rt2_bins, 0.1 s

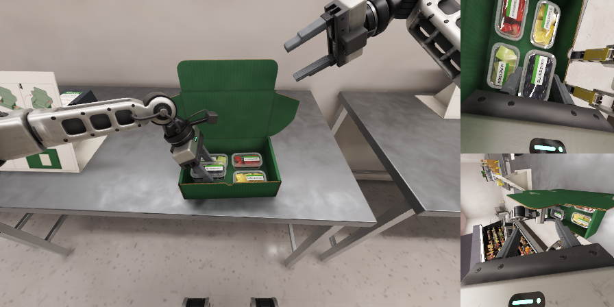R 515 -139 329, -7 85 -52, 22 -50 -84, 70. L 422 60 75, -10 -42 -90, -99 -3 12, 58. Base. Head 0 48. Camera 119 0 479, 67 0 -74, 0 -100 0

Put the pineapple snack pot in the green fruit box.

0 128 128 128 128 128 128 93 128 128 120 128 128 128 127 128 128 128 128 128
